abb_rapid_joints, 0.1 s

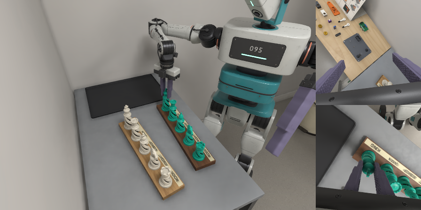R joints 46 90 -46 137 90 -90 -126, 288 -346 920, 0 0 -100, 12 99 0, 29. L joints 116 23 -88 50 93 -80 59, 701 187 1221, 55 -14 -82, 38 -83 40, 128. Torso joints 355. Camera 1008 80 1506, -65 -44 -62, -55 84 -1
T_ROB_R: MoveAbsJ [46.2,90.4,-46.5,137.2,90.0,-89.7,-126.1], vmax, fine, tool0;
T_ROB_R: g_MoveTo 28.8;
T_ROB_L: MoveAbsJ [115.8,23.0,-88.3,50.5,92.6,-80.3,59.1], vmax, fine, tool0;
T_ROB_L: g_MoveTo 128.0;
Set_torso [354.6];

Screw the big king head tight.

T_ROB_R: MoveAbsJ [45.2,90.3,-46.4,137.1,89.2,-89.1,-96.6], vmax, fine, tool0;
T_ROB_R: g_MoveTo 0.0;
T_ROB_L: MoveAbsJ [115.8,22.7,-88.3,50.0,92.6,-80.4,58.9], vmax, fine, tool0;
